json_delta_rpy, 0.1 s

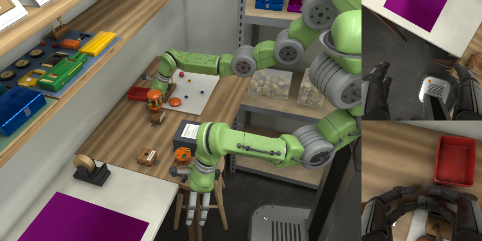R 719 -248 15, 42 6 -90, 9 -100 -2, 21, tips 18 -18 131, 18 18 131, -18 17 130, -18 -18 130. L 430 342 151, 25 7 -97, 26 -96 0, 126, tips 18 74 147, 18 -74 147, -18 -74 147, -18 74 147. Base. Camera 304 907 979, 18 -73 -66, -98 -18 -7

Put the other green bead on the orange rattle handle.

{"right": {"grip": 0.08, "thumb": {"thumb_x": 0.0, "thumb_y": 1.5, "thumb_z": 0.0}, "index": {"index_x": 0.0, "index_y": -1.1, "index_z": 0.1}, "middle": {"middle_x": 0.0, "middle_y": -1.4, "middle_z": 0.0}, "ring": {"ring_x": 0.0, "ring_y": 1.4, "ring_z": 0.0}}}
